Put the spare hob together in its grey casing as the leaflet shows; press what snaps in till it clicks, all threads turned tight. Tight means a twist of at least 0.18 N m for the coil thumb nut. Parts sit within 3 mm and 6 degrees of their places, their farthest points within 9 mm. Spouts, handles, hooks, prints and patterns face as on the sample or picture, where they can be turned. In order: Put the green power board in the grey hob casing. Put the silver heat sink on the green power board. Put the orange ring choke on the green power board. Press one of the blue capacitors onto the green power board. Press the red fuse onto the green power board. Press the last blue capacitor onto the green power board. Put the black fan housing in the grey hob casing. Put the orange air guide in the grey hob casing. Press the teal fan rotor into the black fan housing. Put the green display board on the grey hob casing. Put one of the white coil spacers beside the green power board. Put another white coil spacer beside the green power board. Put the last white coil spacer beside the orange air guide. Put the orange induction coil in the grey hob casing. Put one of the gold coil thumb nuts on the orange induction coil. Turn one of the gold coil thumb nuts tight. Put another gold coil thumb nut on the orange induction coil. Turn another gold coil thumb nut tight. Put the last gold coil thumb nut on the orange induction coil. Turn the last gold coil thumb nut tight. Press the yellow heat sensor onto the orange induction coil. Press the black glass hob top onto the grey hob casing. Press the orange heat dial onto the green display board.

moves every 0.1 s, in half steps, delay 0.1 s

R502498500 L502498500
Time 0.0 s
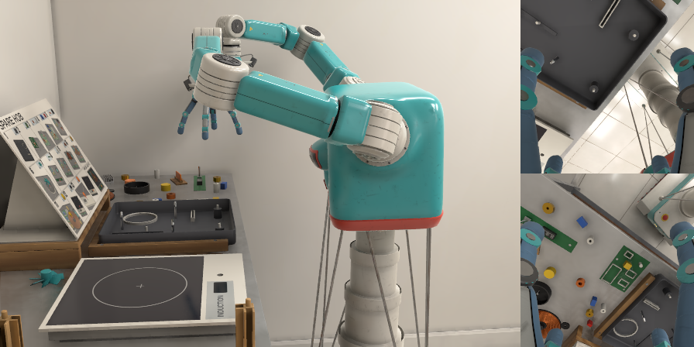C513 R477546691499600501494501400126t500427623i572500623m500572623r428500623e537505730 L467555602500600500506500600126t500573623i573500623m500427623r427500623e480520534

R502490500e496504504 L502490500
R502476500e487508509 L502476500e502480500
R504460500e483504512 L502460500e504466500
R504452500e483496510 L504452500e504458500
R502454500e483490506 L502454498e504458500
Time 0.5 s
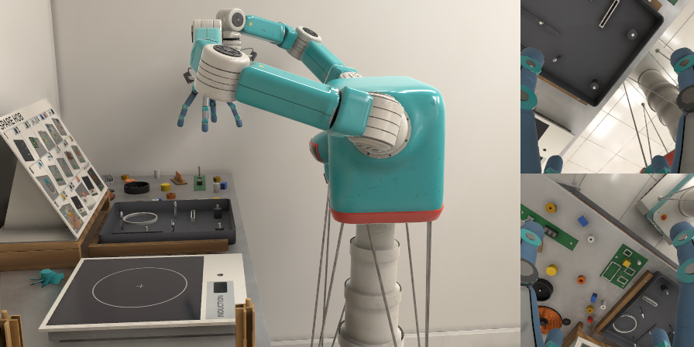C513 R477540691499600501494500400126t500427623i572500623m500572623r428500623e535506731 L467549602500600500506500600126t500573623i573500623m500427623r427500623e481516534

R500466500e483496504 L500464498e502466500
R500482500e483510504 L500482500e500484500
Re490514503
R502498500 L502498500
hold
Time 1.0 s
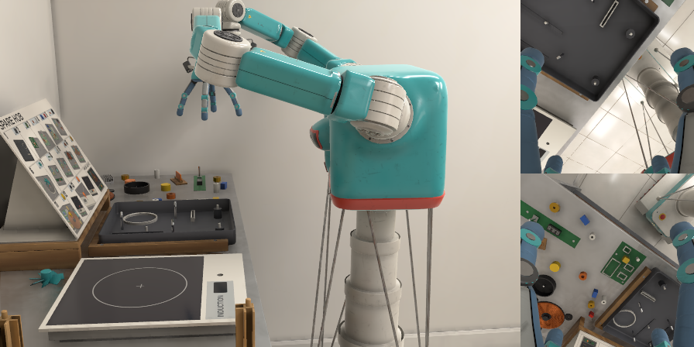C513 R477535691499600500494500400126t500427623i572500623m500572623r428500623e531507733 L467544602500600500506500600126t500573623i573500623m500427623r427500623e481509534

hold
hold
B499500496
B497500487
B495500474
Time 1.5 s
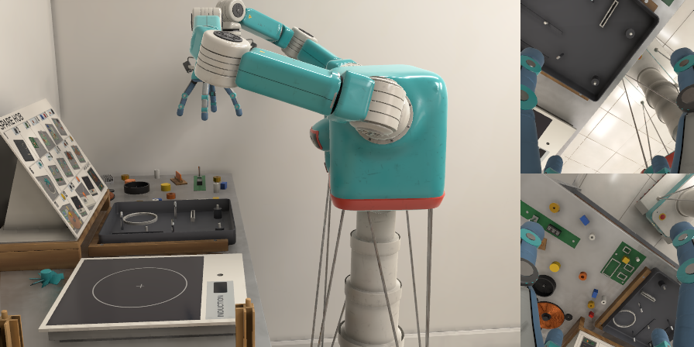C513 R478535691500600501493500400126t500427623i572500623m500572623r428500623e532507733 L467544602500600500506500600126t500573623i573500623m500427623r427500623e481509534

L506496503 B494499463
R506496502 B492498453
L500498502 B489497443
B488496434
B487494424
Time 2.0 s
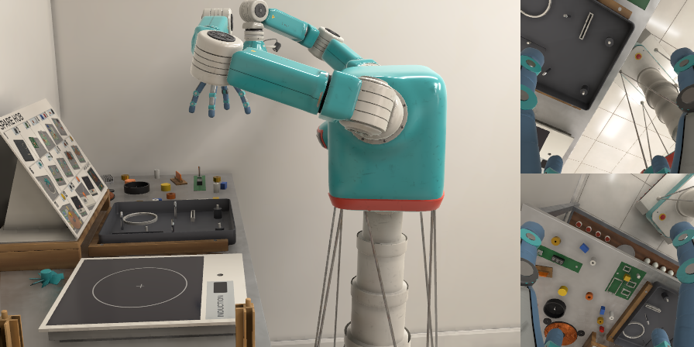C513 R497534702499600501479500402126t500427623i572500623m500572623r428500623e554507735 L474544616500600500521500598126t500573623i573500623m500427623r427500623e478509544

R502498502 B486492416
L500498502 B485491408
B486489401
R502498500500502500500 B487487397
B488485397
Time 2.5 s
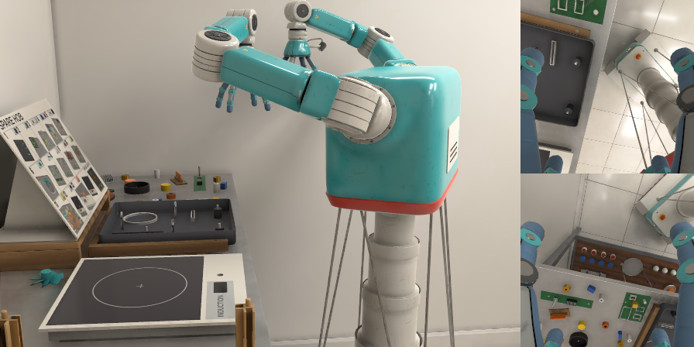C513 R532534713500600501455500411126t500427623i572500623m500572623r428500623e593507731 L488543635500600501544500590126t500573623i573500623m500427623r427500623e475509564

B488483401
B489481406
B491479411
R499498503 B492477422
B493475437
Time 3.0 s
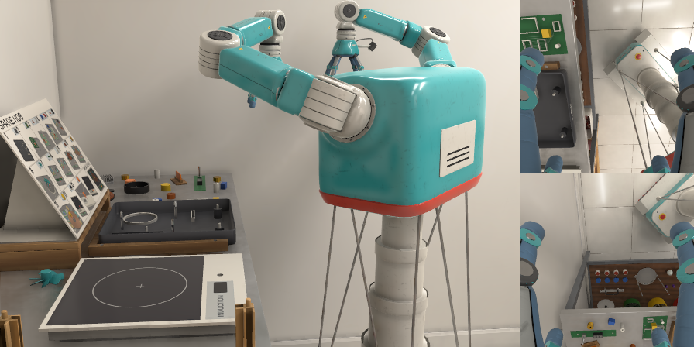C513 R570534717500600501433500426126t500427623i572500623m500572623r428500623e635507718 L507544653500600500566500575126t500573623i573500623m500427623r427500623e475509589

B495473450
L499498498 B497471463
R498500501500498500500 B498470482
hold
R497496497
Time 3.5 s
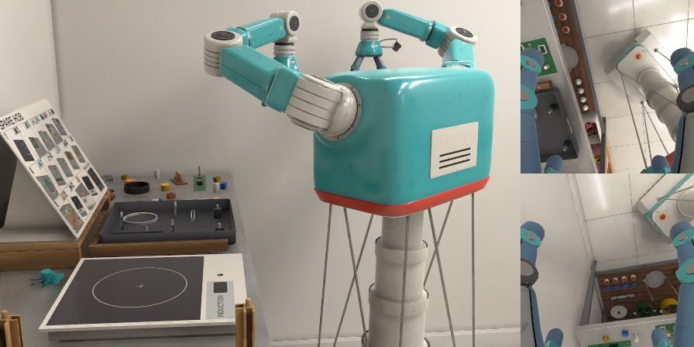C513 R585535717500600501425500434126t500427623i572500623m500572623r428500623e653507707 L515544661500600500575500566126t500573623i573500623m500427623r427500623e477509603

L503496495
R502496499
hold
hold
hold
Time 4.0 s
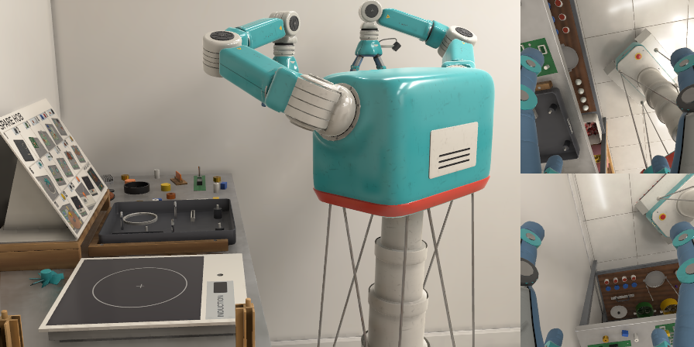C513 R585534717500600501425501434126t500427623i572500623m500572623r428500623e653507707 L515544661500600500575500566126t500573623i573500623m500427623r427500623e477509603

R501514494500490500500 L490512500500504500500t500498500i498500500m500502500r502500500e494496492 B500500500
R495532491500478500500 L476528502500510500500t500490500i490500500m500510500r510500500e486498486
R491554489500466500500 L460544504500514500500t500488500i488500500m500512500r512500500
R495568484500456500500 L453556505500518500500t500490500i489500500m500511500r511500500
R495582481500450500500 L444570507500522500500t500493500i489500500m500511500r511500500
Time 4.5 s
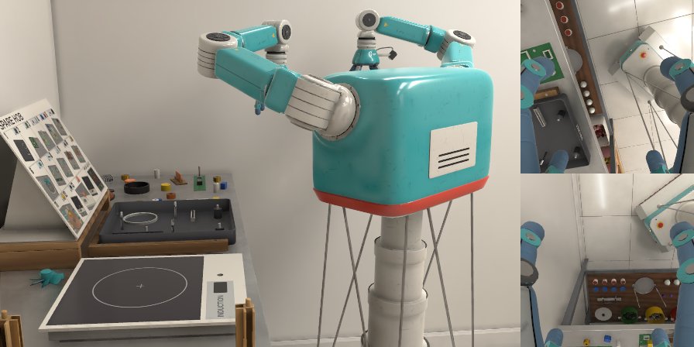C513 R583543715500600501439501421126t500427623i572500623m500572623r428500623e652509708 L508551662500600500580500560111t500562623i562500624m500438624r438500624e474510601

R490586482500446500500 L437574508500524500500t500494500i489500500m500511500r511500500
R490590482500442500500 L433576503500524500500t500495500i489500500m500511500r511500500
R491590479498442501500 L433576500501524502500t500494500i489500500m500511500r511500500
R488590479498442501500 L434576495501524502500t500493500i489500500m500511500r511500500
R488590482500442500500 L431574495500524500500t500492500i488500500m500512500r512500500
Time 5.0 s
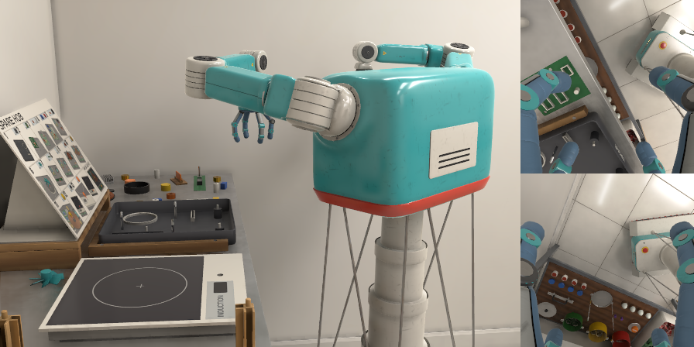C513 R581568710500600500486500401126t500427623i572500623m500572623r428500623e654518710 L491572663500600500591500541085t500553624i546500624m500454624r454500624e466523597

R488586482500446500500 L430576493500524500500t500492500i488500500m500512500r512500500
R489576483500452500500 L431574492500522500500t500492500i488500500m500512500r512500500
R494558487500462500500e487522506 L437568490500522500500t500491500i487500500m500513500r513500500
R497540490498472501500 L444562489500520500500t500488500i488500500m500512500r512500500
R499520493500484503500 L456548490500516500500t500487499i494500499m500506499r506500499
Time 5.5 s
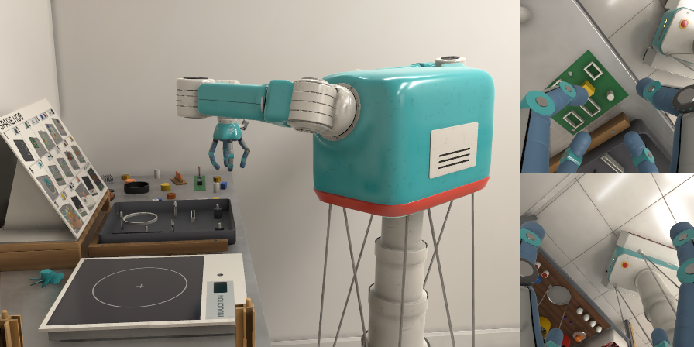C513 R578588706501600500530500405126t500427623i572500623m500572623r428500623e650528713 L473593661500600499598500521054t500539624i529500624m500471624r471500624e461534591

L470532491500510500500t500487499i495500499m500505499r505500499
L486514496501506502500t500496499i493500498m500507498r507500498
L496504498t500486495i476500489m500524489r524500489
Lt500496500i500500501m500500501r500500501
L502496499
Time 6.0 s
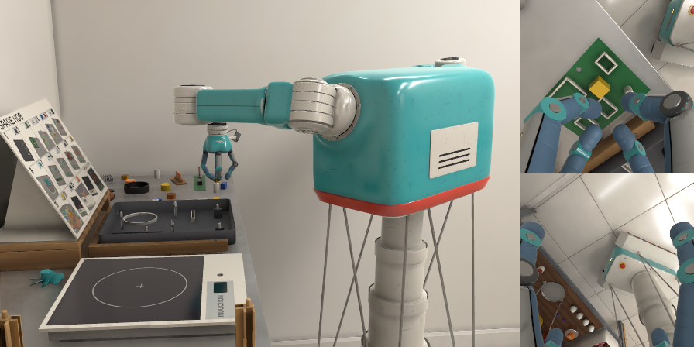C513 R578590705499600500534500406126t500427623i572500623m500572623r428500623e650529713 L467599660500600500599500514019t500521621i511500619m500489619r489500619e460538589

Lt500502503i511500505m500489505r489500505
hold
R502496499 L502494499i502500500m500498500r498500500
R502494499 L503492497
hold
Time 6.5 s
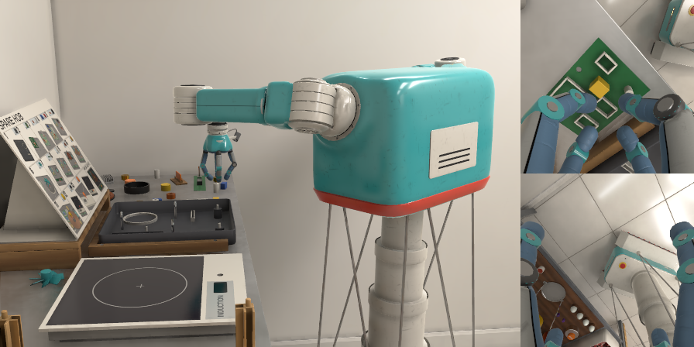C513 R578590706499600500534500406126t500427623i572500623m500572623r428500623e650529713 L467599660500600500599500514030t500522624i522500623m500478623r478500623e460538589

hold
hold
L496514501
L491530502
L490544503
